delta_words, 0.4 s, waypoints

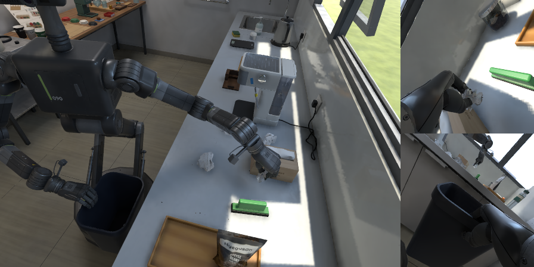R -406 901 507, 42 91 -6, 90 -42 -13, 1, tips 15 38 124, 22 54 125, 3 53 125, -13 55 120, -27 61 108. L 295 675 508, 21 96 16, -80 8 60, 0, tips 15 -37 124, 24 -49 125, 6 -49 126, -10 -43 56, -22 -42 51. Base. Camera 1583, 5 68 73, 100 -7 0

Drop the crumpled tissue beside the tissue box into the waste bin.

R up 2 away 1 tipright 1 close 1t503532484i499488495m501489493r501496498l500500500 L left 84 down 1 away 19 tipaway 2 cw 28 tipleft 1t505463481i493518491m498518489r500500500l501500500 B500500500
